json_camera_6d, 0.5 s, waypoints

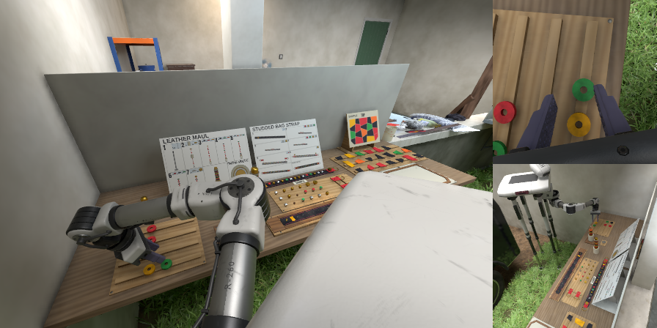R -274 273 598, 36 61 70, 65 38 -67, 44. Base. Head -51 30. Camera 1392, 0 -87 -50
{"arm": {"position": [-0.274, 0.273, 0.598], "rotation": [0.672, -0.694, 0.260, 0.645, 0.376, -0.665], "gripper": 0.044}, "base": [0.000, 0.000, 0.000], "head": [-0.885, 0.525]}

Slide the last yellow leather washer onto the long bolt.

{"arm": {"position": [-0.305, 0.298, 0.591], "rotation": [0.673, -0.692, 0.262, 0.646, 0.378, -0.663], "gripper": 0.044}, "base": [0.000, 0.000, 0.000], "head": [-0.885, 0.525]}
